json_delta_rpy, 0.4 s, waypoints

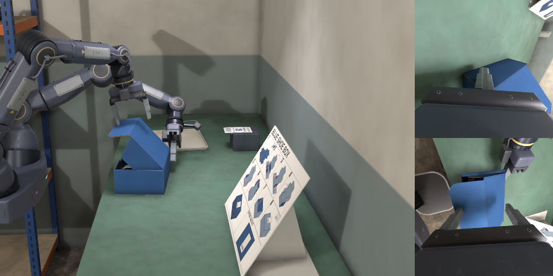R 497 62 1020, 21 -2 -98, 97 -9 21, 99. L 633 103 849, -6 -71 -70, -7 -70 71, 0. Base. Camera 640 -1709 1517, 6 95 -31, 100 -6 0

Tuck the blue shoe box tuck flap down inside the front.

{"right": {"position": {"x": -17.3, "y": 1.3, "z": -50.3}, "rotation": {"roll": -0.2, "pitch": -0.1, "yaw": 0.1}}, "left": {"position": {"x": 0.1, "y": 0.6, "z": 0.1}, "rotation": {"roll": 0.0, "pitch": 0.1, "yaw": 0.1}}}
